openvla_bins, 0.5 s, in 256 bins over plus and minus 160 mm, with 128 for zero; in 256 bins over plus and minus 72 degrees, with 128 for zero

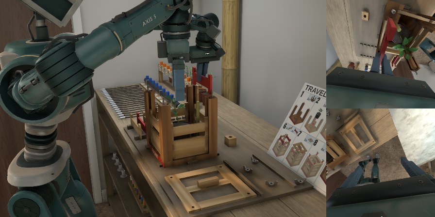R 36 -49 865, 4 94 33, 3 33 -94, 110. L 141 -117 1346, -5 83 55, -94 14 -30, 7. Base. Camera 638, -4 -94 -33

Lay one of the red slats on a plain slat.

128 128 128 128 128 128 255 128 138 131 128 128 128 1 128 128 128
